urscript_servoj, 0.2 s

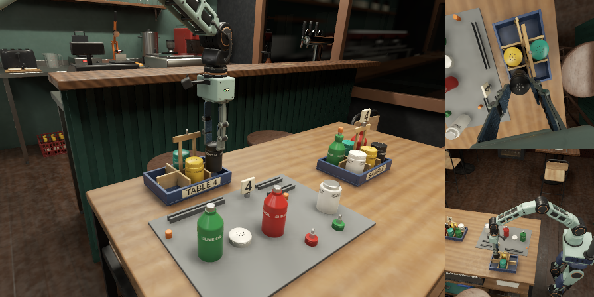R joints -13 49 1 72 0 59 12, 624 142 141, -1 0 -100, -3 100 0, 48. Torso joints 436. Base. Camera 181 -465 416, 57 73 -37, 79 -61 2
servoj([-0.2267, 0.8545, 0.0104, 1.2584, -0.0057, 1.0331, 0.2031])
rq_move(166)
set_torso([0.436])
set_base([0.000, 0.000, 0.0000])

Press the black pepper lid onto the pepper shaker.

servoj([-0.2331, 0.8840, 0.0054, 1.2747, -0.0112, 0.9833, 0.2095])
rq_move(187)
